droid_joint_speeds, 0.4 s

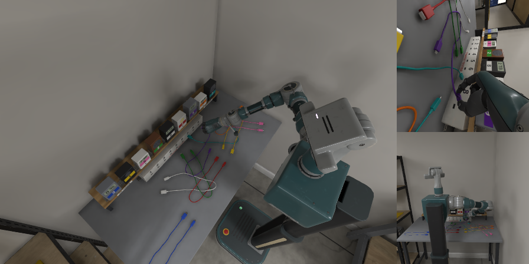R joints 62 59 -100 95 -2 -7 18, 580 -201 70, 69 -13 -71, 20 98 1, 2, tips 12 35 123, 26 58 126, 7 45 62, -10 43 56, -22 41 51. Torso joints 810. Base. Camera 175 398 1119, 33 -44 -83, -79 -61 0

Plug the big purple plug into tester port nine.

[0.22, -0.03, -0.26, -0.31, -0.07, 0.63, -0.07, 1.00, 0.007, -0.020, 0.011, -0.005, 0.019, 0.009, 0.000, 0.000, 0.000, 0.000, 0.000, 0.000, 0.000, 0.000, 0.000, 0.000, 0.000, 0.000, 0.000]
